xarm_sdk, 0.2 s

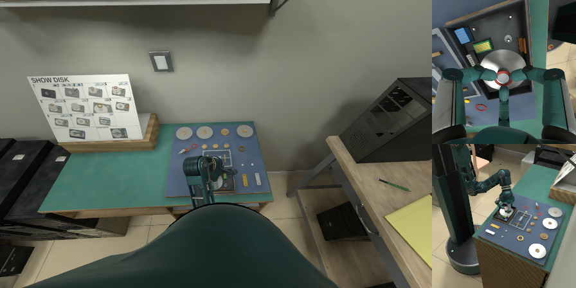R 384 60 901, 0 0 -100, -82 58 0, 28, tips 0 -23 136, 19 11 136, -19 11 136. Base. Head 7 54. Camera 103 9 1576, 58 7 -81, 12 -99 0
arm.set_servo_cartesian([384.0, 60.4, 900.9, -179.8, -0.1, -125.4])
arm.set_gripper_position(160)
arm.move_thumb(0.0, -23.1, 136.3)
arm.move_index(18.7, 10.8, 136.3)
arm.move_middle(-19.1, 11.0, 136.3)
base.move(0.0, 0.0, 0.0)
head.move(7.0, 54.0)

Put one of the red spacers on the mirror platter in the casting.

arm.set_servo_cartesian([384.0, 60.4, 896.8, -179.8, 0.0, -125.4])
arm.set_gripper_position(74)
arm.move_thumb(0.0, -22.1, 135.0)
arm.move_index(16.9, 7.9, 135.2)
arm.move_middle(-17.0, 9.0, 134.3)
base.move(-0.1, 0.0, 0.0)
